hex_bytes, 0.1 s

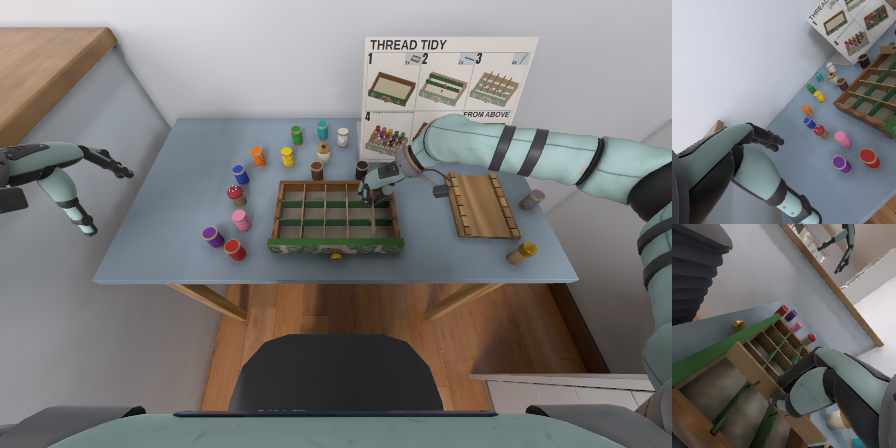R 84 459 338, -8 100 1, -100 -8 -2, 0, tips 13 32 104, 17 44 105, 3 44 105. L -322 274 207, 0 100 0, 0 0 -100, 81, tips 13 10 103, 18 -89 104, 3 -89 105. Base. Head 0 52. Camera 532, 0 86 52, 100 0 0

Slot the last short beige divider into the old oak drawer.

800800800800800800FFF800800800800800800800800800800800800800800800000800800800800800800800800800800800800800800
